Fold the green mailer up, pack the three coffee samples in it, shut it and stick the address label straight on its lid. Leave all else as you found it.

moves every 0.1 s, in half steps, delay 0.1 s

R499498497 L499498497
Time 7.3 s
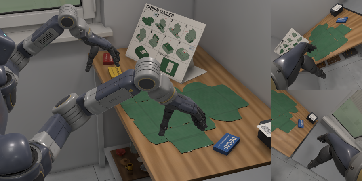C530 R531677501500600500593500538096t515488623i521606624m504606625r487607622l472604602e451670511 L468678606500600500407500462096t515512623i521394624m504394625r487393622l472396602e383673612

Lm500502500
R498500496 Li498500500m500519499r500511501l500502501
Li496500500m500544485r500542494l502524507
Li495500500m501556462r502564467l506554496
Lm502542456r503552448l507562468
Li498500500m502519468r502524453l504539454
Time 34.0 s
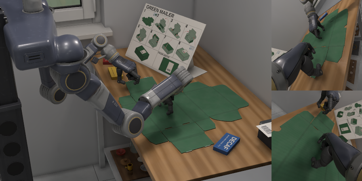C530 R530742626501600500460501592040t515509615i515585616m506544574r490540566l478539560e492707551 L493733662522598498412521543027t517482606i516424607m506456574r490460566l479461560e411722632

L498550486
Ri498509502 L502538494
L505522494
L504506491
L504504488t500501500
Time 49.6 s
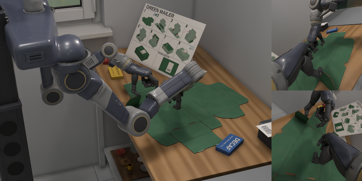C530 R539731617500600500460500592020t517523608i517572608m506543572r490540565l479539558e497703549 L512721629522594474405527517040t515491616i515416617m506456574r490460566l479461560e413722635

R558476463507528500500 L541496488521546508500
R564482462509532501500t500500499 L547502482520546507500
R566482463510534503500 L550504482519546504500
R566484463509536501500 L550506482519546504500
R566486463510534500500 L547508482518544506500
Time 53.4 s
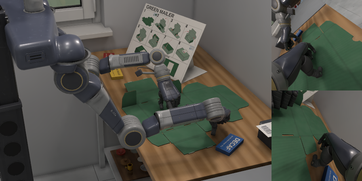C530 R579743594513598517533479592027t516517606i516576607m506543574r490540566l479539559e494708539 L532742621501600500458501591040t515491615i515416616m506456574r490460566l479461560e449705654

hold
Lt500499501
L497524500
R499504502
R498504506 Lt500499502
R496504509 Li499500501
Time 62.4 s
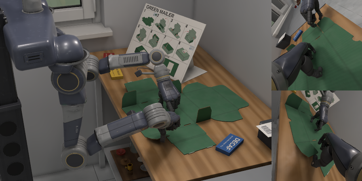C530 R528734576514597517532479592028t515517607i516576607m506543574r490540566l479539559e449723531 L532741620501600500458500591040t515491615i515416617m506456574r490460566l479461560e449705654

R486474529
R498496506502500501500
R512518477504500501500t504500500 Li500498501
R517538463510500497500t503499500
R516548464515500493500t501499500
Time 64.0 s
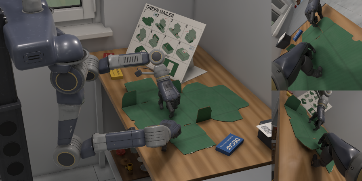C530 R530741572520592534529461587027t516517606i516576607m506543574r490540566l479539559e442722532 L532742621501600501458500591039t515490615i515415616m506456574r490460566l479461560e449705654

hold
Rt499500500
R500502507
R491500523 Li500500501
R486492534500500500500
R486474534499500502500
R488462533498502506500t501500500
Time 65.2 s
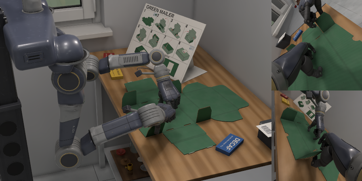C530 R524731586511593534540465584028t515517607i516576607m506544574r490540566l479539559e442722531 L532742621501600501458500591039t515491615i515415616m506456574r490460566l479461560e449705654

R491500526519522521500t503502499
R494500523520522520500
R494504523519520518500
R494510523518520520500 Li500500501
R493518524518520520500t501500500
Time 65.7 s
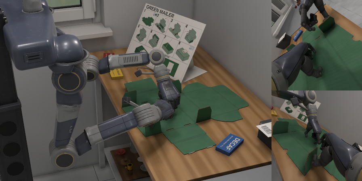C530 R521730594500587550564462566027t516518606i516576607m506544574r490540566l479539559e436721529 L532741621502600500458501591039t515491615i515416617m506456574r490460566l479461560e449705654

R490526527519520518500
R490534527516518516500
R491540526509514511500 Lt500494501
R494516515500504503500t500499500
R502460494492492494500
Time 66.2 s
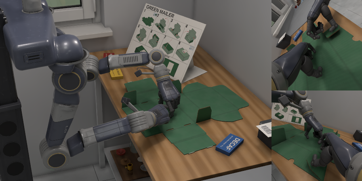C530 R518738601496579561579465551027t517518606i516576607m506544574r490540566l479539559e431720528 L532741621502600500458501591039t515491615i515416617m506456574r490460566l479461560e449705654

R512422477483482490500
R519426467479476488500
R524446466479474488500t499500500 Li500500501
R527466465479472488500 Li500500501
R533480465481472486500 Li499500500
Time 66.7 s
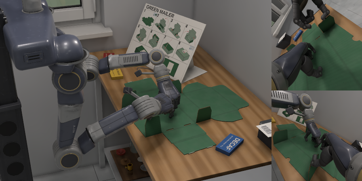C530 R522722594495589546563467570027t516517606i516576607m506544574r490540566l479539559e448723531 L532741621502600500458501591039t515490615i515416617m506456574r490460566l479461560e449705654

R537488462481472486500 Li499500500
R542494462483470486500
R552502459485470487500 Li500501500
R560508457487468488500 Lt500495501
R569514456491466489500
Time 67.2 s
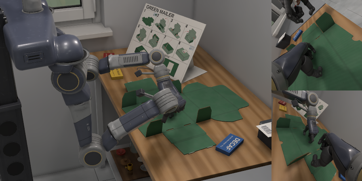C530 R532720584497595531540473588027t516518606i516576607m506544574r490540566l479539559e464721532 L532742621501600501458500591039t515490615i515415616m506456574r490460566l479461560e449705654

R573518454492466487500e578472480 Li500501501
R571520452492468487500
R568526453492468487500
R561540455492470487500
R551554460495476487500
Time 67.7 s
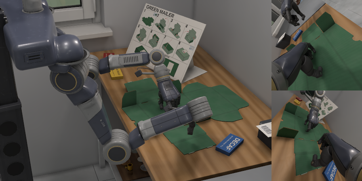C530 R551725571500597523507477597027t516518606i516576607m506544574r490540566l479539559e485713527 L532742621501600501458500591039t515491615i515415616m506456574r490460566l479461560e449705654

R536566467499484487500 Lt499494501
R522568479500490490500
R510558490
R502542501
R496520509500500500500
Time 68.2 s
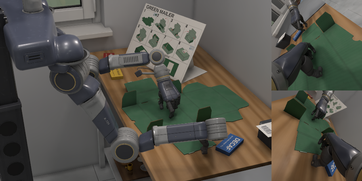C530 R560743563505598521491479597027t516518606i516576607m506544574r490540566l479539559e490711525 L532742621501600501458500591039t515491615i515415616m506456574r490460566l479461560e449705654

R493508513 Li499501501
R494506515 Lt499494501
R492506514 Li499501502
Rt502499500
R497502505
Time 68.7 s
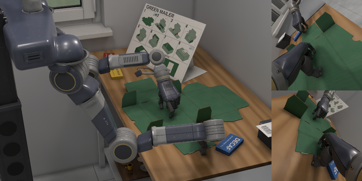C530 R559743565506598521490479597027t515518606i516576607m506544574r490540566l479539559e489711525 L532742621501600501458500591039t515491615i515416616m506456574r490460566l479461560e449705654

R497496505
R495488507 Lt499493501
R497478508t502500500
R496472509t502501500
R492468514 Li500500501
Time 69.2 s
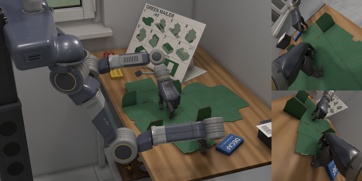C530 R559741566506598521490479597029t516516607i516576607m506544574r490540566l479539559e489711526 L532741620501600500458500591040t515491615i515416617m506456574r490460566l479461560e449705654

R490464520
R487462528
R484464533t503503498
R482466539 Li500499500
R486478527502498501500t503503498 Lt499492500
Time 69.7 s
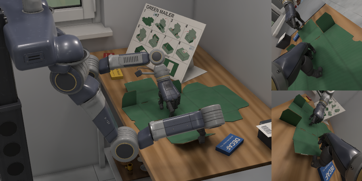C530 R557731569506598521491479597029t516516607i516576607m506544574r490540566l479539559e490711527 L532741620501600500458500591040t515491615i515416617m506456574r490460566l479461560e449705654

R500500493504496501500t502502499
R513522465510494500500
R518540454517490497500t499499500
R512552462521490498500 Lt499494501
R507554480524494500500t498498500 Li499501501
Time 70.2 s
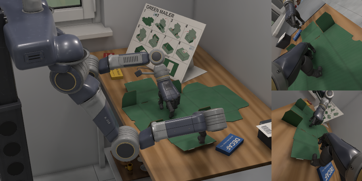C530 R558733567505596528485473595026t518519606i516576607m506544574r490540566l479539559e491710525 L532742621501600500458500591039t515490615i515414616m506456574r490460566l479461560e449705654

R501544496520496502500t499499500
Li499501501
R500504500503500500500
hold
Rt500499500 Li500502502
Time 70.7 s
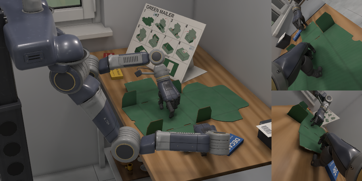C530 R559741564504591542482460590027t516518606i516576607m506544574r490540566l479539559e491710524 L532742621501600500458500591039t515490615i515415616m506456574r490460566l479461560e449705654

R499504504502500501500
R495506511503500502500
R492502514506500502500t499499500
R492490514503498500500
R495476514500498497500 Li500500501
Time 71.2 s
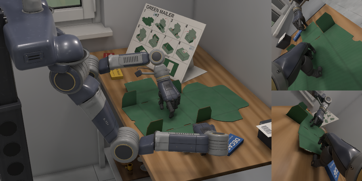C530 R558740566504590544482458589028t515517607i516576607m506544574r490540566l479539559e490710525 L532741620501600500458501591038t514490615i515417617m506456574r490460566l479461560e449705654

R495464514498500496500 Lt500494501
R491458516498502496500t501500500
R490456520498502496500
R487456528496500495500
R484456536496500495500 Li499500501
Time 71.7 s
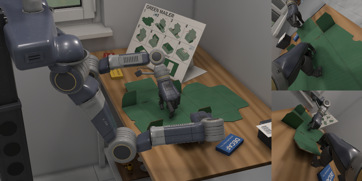C530 R556729571508591541480461590028t516517607i516576607m506544574r490540566l479539559e488712527 L532741621501600500458501591037t514489615i515416617m506456574r490460566l479461560e449705654

R480456542496500495500 Lt500496501
R477456550495500494500 Lt501496501i499499501
R476458554495502494500t500501500
R474460557496502492500
R472466559496502492500
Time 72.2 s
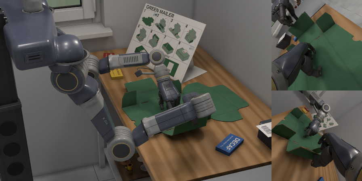C530 R550717585515592537479467592028t516517607i516576607m506544574r490540566l479539559e486713531 L532741620501600500458501591038t514489615i515416616m506456574r490460566l479461560e449705654

R474474557496502492500 Lt501497501
R474480557495502494500
R475486559495500494500
R488490531498500496500 Lt502497501
R513498472503500502500
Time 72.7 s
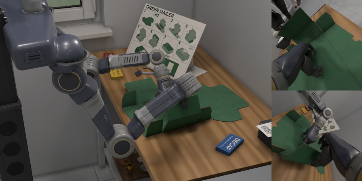C530 R544711598520592532478472593027t516517607i516576607m506544574r490540566l479539559e485714534 L532742621502600500458501591038t514489615i515416616m506456574r490460566l479461560e449705654

R532496432503500502500 Lt502498501i500499501
R536480422500500497500
R529474439496502495500
R514486471t501500499 Lt502498501i499498501
R503498495498500499500
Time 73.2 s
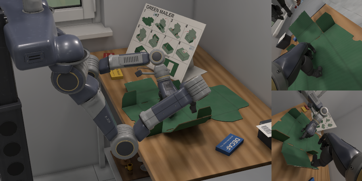C530 R551707583522592532478473594027t516518607i516576607m506544574r490540566l479539559e489711531 L532742621502600500458501591038t515489615i516416616m506456574r490460566l479461560e449705654

Rt500499500
Rt499499500 Lt502499501
R481508499494496501500t499502500i500499500
R440524498484490501500t500507499i501494499m500500499r500501499l500500499
R407536500477484501500t500503500i500499500m501500500r500501500l500500501
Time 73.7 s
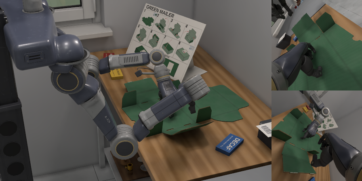C530 R547709583521593529476476594026t516518606i516576607m506544574r490540566l479539559e489711530 L532742621502600500459501591038t515489615i515416616m506456574r490460566l479461560e449705654

R397538500476482503500t501507499i501493498m500500498r500500499l500500499
R400540499476482503500t500499501i500500501m500500501r500500501l500500501 Li498497501
R403542502476482503500t500501500i500496500m499500500r500499500l501500500 Lt502499501
R418546501480486503500t500497500i500501501m500500501r500500501l500500501
R450556501488492503500t500499500
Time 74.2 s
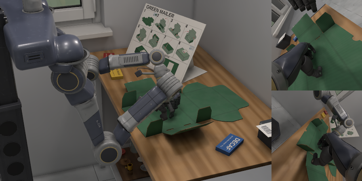C530 R520720582517598511461497592019t516523606i517570607m506543574r490540566l479539559e474718530 L532742621502600500459501591038t515489614i515416616m506456574r490460566l479461560e449705654

R477560501494496501500t501500500i500499500
R493554500497498500500t501506499i501494499m500500499r500500499l501500499
R500538497t500502500i500499500m500500501r499500500l501500500 Lt503500501
R501518498t500507498i501494498m500500499r500500498l501500498
Rt500500501i500502501m500500501r500500501l500500501
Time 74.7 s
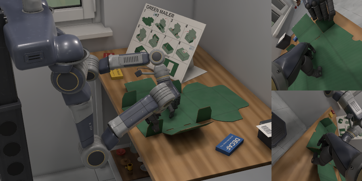C530 R515733582516598507458500591015t517526606i517567607m506543574r490540566l479539559e463721530 L532742621502600500459501591038t514489614i515416616m506456574r490460566l479461560e449705654

R502500501t500501500i500497500m500500499r501500500l500500499
Rt500499501i500499501m500500501r500500501l500500501
Rt500504501i500496501 Li499497502
Ri500496501
Rt500504500i500496500
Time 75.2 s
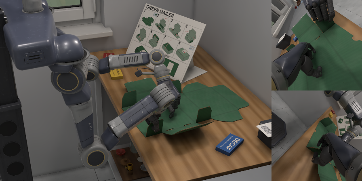C530 R515733582516598507458500591010t517528607i518564608m506543574r490540566l479539560e463721530 L532742620502600500459501591038t515489614i515416616m506456574r490460566l479461560e449705654

Rt501503500i501495500 Li499496502
Ri501495500
Rt500502500i500495500
Rt500503500i501495500 Li499496501
Rt500503500i501495500
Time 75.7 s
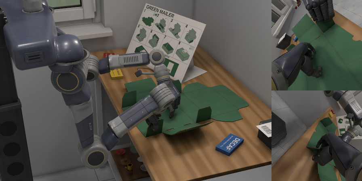C530 R515733582516598507458500591002t518533607i518557608m506543574r490540566l479539560e463721530 L532742621502600499459501591038t515489614i515416616m506456574r490460566l479461560e449705654

Rt500504500i501495500
Ri500496500 Li499496501
Rt500503497i500496497m500500499r500500499l500500499
Rt501509493i502492493m500500497r500500497l500500497
Rt502515489i503487489l501500497 Lt503500501
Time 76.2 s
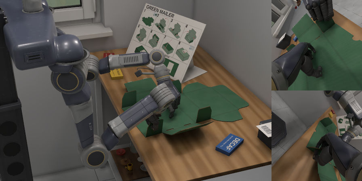C530 R515733582516598507458500591000t518536606i519551607m506544574r490540566l479539559e463721530 L532742621502600499459501591038t515489614i515416616m506456574r490460566l479461560e449705654

Ri503487491m500500497r500500497 Li499496502
Rt502516491i503486491m500500497r500500497l501501498
Rm500500497l501500498
Rm500500497r500500497l500500498 Li498495502
Ri503486490m500500497r500500497l500500498
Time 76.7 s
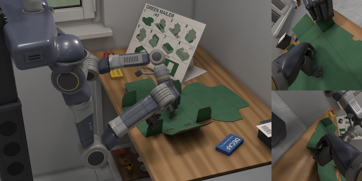C530 R515733582516598507458500591000t518537606i520551607m506545570r490540561l479540555e463721530 L532742621502600499459502591038t515489614i515416616m506456574r490460566l479461560e449705654

hold
Rt502517490m500500497r500501497l500501498
Li498495501
Lt502501500
Rm500500497r500501499l500501499
hold
R508494503 Lt502501501
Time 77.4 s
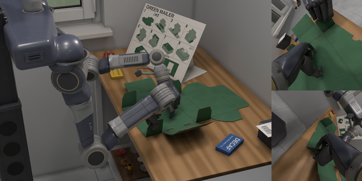C530 R515733582516598507458500591000t518536606i520551607m506546567r490541557l478541552e463721530 L532742621502600499459502591038t515489614i515416616m506456574r490460566l479461560e449705654

R525480510m500500498r499501499l500501499
R540474519
R550478523
R552484523t502516490m500499499r500501500 Li500497502
R554494524e552480500
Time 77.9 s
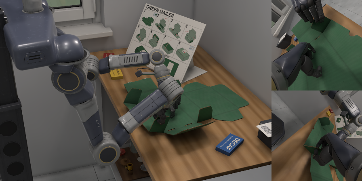C530 R525728586515599507458500591000t519537606i520551607m506547564r490542556l478542551e475718531 L532742621502600499458502591038t515488614i514414616m506456574r490460566l479461560e449705653

R555506527
R553516526 Li501498502
R547524524
R540530519 Lt502502501
R529526514 Li502498502
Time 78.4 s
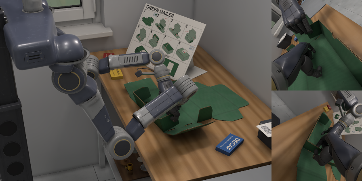C530 R536731592515599507458500591000t519537606i520551607m506546563r490543556l478542551e484714532 L532742621502600499458502591038t515489614i514414616m506456574r490460566l479461560e449705653

R514514508 Lt502503501
Li502499502
R502502501 Lt501503501
hold
Rt500509495i502491494
R498498499t500501500i500499500
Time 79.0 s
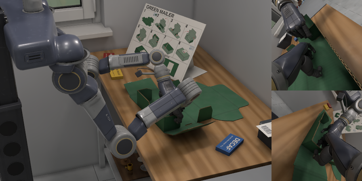C530 R539734593516599507458500591000t519537606i519551607m506546563r490543556l478542551e486713533 L532742621502600499458502591038t515489614i514415617m506456574r490460566l479461560e449705653

R497496498t500499500i500501500
R497496498t500497500i500503500 Li502499502
R495496497t500496500i500504500 Li502500501
R495492494t500493500i499510500m500500502r500499502l500499501 Lt500503501
R495478494t500493501i499510500m500500504r500498503l500500502 Li502500501
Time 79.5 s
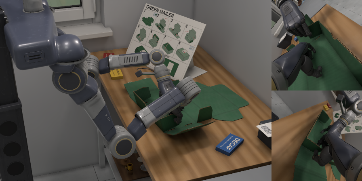C530 R538732592516598507459500591001t519533606i519554607m506546563r490543556l478542551e485713533 L533742621502600499458502591038t515489614i515415617m506456574r490460566l479461560e449705653

R495454497t498486500i498515500m500498508r500498506l501498504
R502442501501500498500t498493501i498507500m500500506r500499505l501498506
R516446509502500497500t498493501i498509500m500499505l501499504
R539462518503500492500t499500500m500499504r500500502l500500503
R567482531505500486500r500500502l500500502
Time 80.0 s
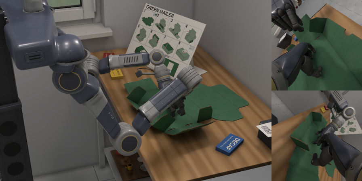C530 R542719594519598509459500591022t517520607i517571607m506544572r490541563l478540557e492709534 L533742621502600499457502590038t515489614i515415616m506456574r490460566l479461560e449705653

R584498541507500483500r500500502 Li503501502
R592506544510500480500r500500502
R593510545510500480500r500500502 Lt499503501
R592512544510500480500l500499501
R576522538508500481500t500501500i500499500l501499501 Li502501501
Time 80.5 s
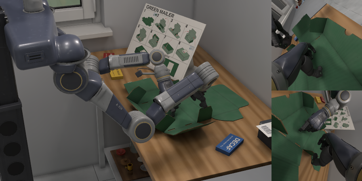C530 R565720604533593515459500591021t516522606i517573607m506543574r490540566l478540559e501702538 L533742621502600499457502590038t516489614i515415616m506456574r490460566l479461560e449705653

R545542523505500489500t500504499i500496499m500500499r500500499l501500499
R520554510502500494500t500502500i500498500m500500501r500499500l501500500
R508552503t501505499i501495499m500500499r500500499l500500499
R502538501t500500501i500498501m500500501r500500501l500500501
R497518500501500498500t500502499i500497499m500501500r500501500
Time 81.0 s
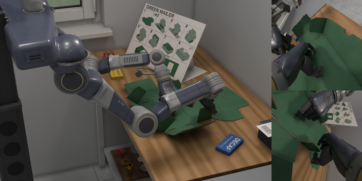C530 R574732609539590518458500591015t517525606i517569607m506543574r490540565l479539559e503699542 L533742620502600499457502590038t515489614i515415616m506456574r490460566l479461560e449705653

Rt501508497i501492497m500500497r500501498l500500498 Lt499502500
Rt501500500i500501500m500500501r500500501l500500501
Rt501502501i500497502m500500501r500500501l500500501 Li501502502
Rt500500502i500498502
Rt500503501i500496501
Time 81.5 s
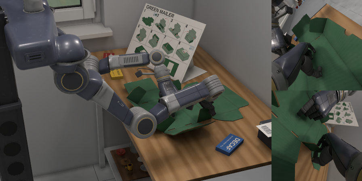C530 R574733609540590518458500591011t518528606i517565608m506543574r490540566l479539560e502700542 L533742620502600499457502590039t515490613i515415616m506456574r490460566l479461560e449705653

Rt500504500i501495500 Lt499501501
Rt500504500i501495500
Ri501495500
Rt500502500i500495500 Lt499501500
R500500500t500502500i500495500
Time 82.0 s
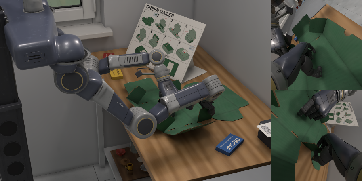C530 R574733609540590518458500591001t518534606i519557608m506544574r490541566l479539560e502700542 L532742620502600499457502590038t515489614i515415616m506456574r490460566l479461560e449705653

Rt500503500i500495500 Lt499500500
Rt500503500i501495500
Rt500499500i500499500
Rt501502498i501497498m500500499r500500499l500500499
Rt501509494i502492493m500500497r500500497l500500497
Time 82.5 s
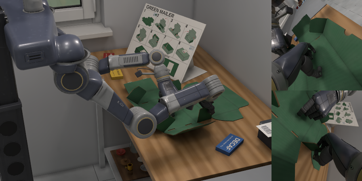C530 R574733609540590518458500591000t518535606i519552608m506544574r490541566l479539560e502700542 L532742620502600498457503590038t514489613i515415616m506456574r490460566l479461560e448705653

Rt502516490i503486489l501500497
Rm500500497r500500497 Lt500500501
Rt502516491i503485490m500500497r500500497l501501498
Rm500500497l501500498
Rm500500497r500500497l500500498 Li502503501
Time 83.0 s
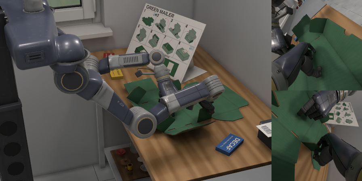C530 R574733609540590518458500591000t518537605i520551607m506544570r490541562l479540556e502700542 L532742621502600498458502591038t515489614i515415617m506456574r490460566l479461560e449705653

Rm500500497r500500497l500500498 Lt500501500
hold
Rt502517490m500500497r500501497l500501498
hold
hold
R480486490m500500497r499501498l500501498 Li502503502
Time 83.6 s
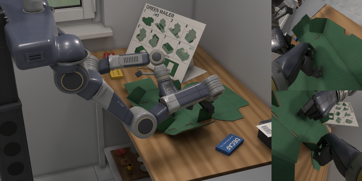C530 R574733609540590519458500591000t518537606i520551607m506545567r490541558l479541553e502700542 L532742620502600498458502591038t515489613i515415616m506456574r490460566l479461560e449705653

R460474484 Li502504502
R448476477
R444482475
R443492476
R442504478i503484487m500500499r500501500 Li499504502
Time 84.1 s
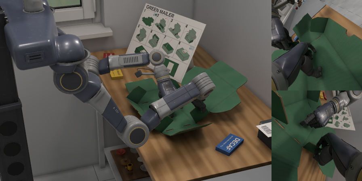C530 R564728604541589519459500591000t518538606i519552608m506546564r490542556l478542551e496706538 L532742620502600498458503591038t515489613i517415616m506456574r490460566l479461560e448705653

R442516478
R446526479
R455534480 Li498504501
R464536484
R479526492 Lt501500501
